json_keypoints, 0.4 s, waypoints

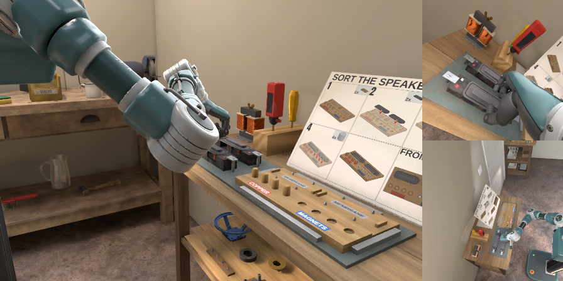R 501 -14 64, 1 0 -100, 100 0 1, 19, tips 16 22 107, 17 67 107, 6 44 74, -10 40 66, -21 39 59. Base. Camera 58 -802 334, 46 84 -28, 88 -48 0
{"arm": {"points": [500.7, -14.1, 183.6, 482.0, -13.6, 63.5, 520.7, -13.6, 63.7], "thumb": [16.3, 21.6, 106.5], "index": [17.4, 66.9, 106.9], "middle": [6.0, 43.6, 73.9], "ring": [-9.8, 40.3, 65.6], "little": [-21.3, 38.8, 59.5]}, "base": [0.0, 0.0, 0.000]}

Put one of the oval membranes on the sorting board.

{"arm": {"points": [500.8, -14.4, 175.2, 483.1, -13.8, 55.1, 520.1, -13.8, 55.3], "thumb": [17.2, 24.7, 106.3], "index": [17.4, 67.9, 106.9], "middle": [6.0, 43.6, 74.9], "ring": [-9.8, 40.3, 66.6], "little": [-21.3, 39.5, 60.0]}, "base": [0.0, -0.1, 0.000]}
